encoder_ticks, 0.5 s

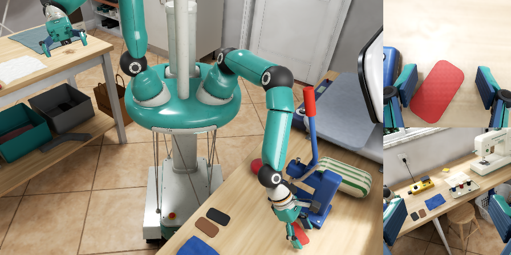R joints 74 -30 131 73 90 68, 312 -341 498, 91 39 -17, 36 -92 -15, 96. L joints 10 64 78 84 -40 117, 666 361 22, 40 48 -78, 76 -65 0, 72. Torso joints 578. Camera 1116 -3 858, -76 3 -64, 4 100 0
2895,1705,3542,2878,3068,2818,96,2159,2775,2940,3004,1593,3378,72,578

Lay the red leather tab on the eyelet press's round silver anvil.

2893,1705,3542,2879,3066,2819,96,2160,2792,2935,2988,1592,3398,72,578
